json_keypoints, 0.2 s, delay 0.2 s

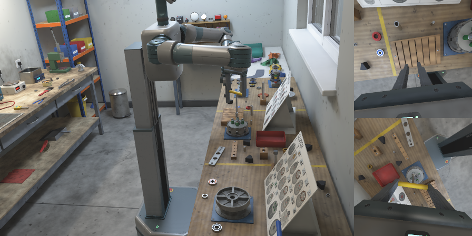R 448 -30 278, 1 1 -100, -79 62 0, 99. L 378 243 129, 0 0 -100, 1 -100 0, 29. Base. Camera 543 -1889 953, -22 89 -40, 98 20 -10
{"right": {"points": [447.1, -31.5, 398.2, 495.2, -66.9, 278.2, 401.3, 6.7, 278.2]}, "left": {"points": [378.3, 243.4, 249.4, 378.6, 218.7, 129.4, 378.1, 268.2, 129.4]}, "base": [0.0, 0.0, 0.000]}

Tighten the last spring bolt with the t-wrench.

{"right": {"points": [447.8, -31.9, 391.0, 500.9, -45.3, 271.3, 396.8, -15.6, 270.7]}, "left": {"points": [378.2, 243.3, 249.0, 378.5, 218.6, 129.0, 378.0, 268.1, 129.0]}}
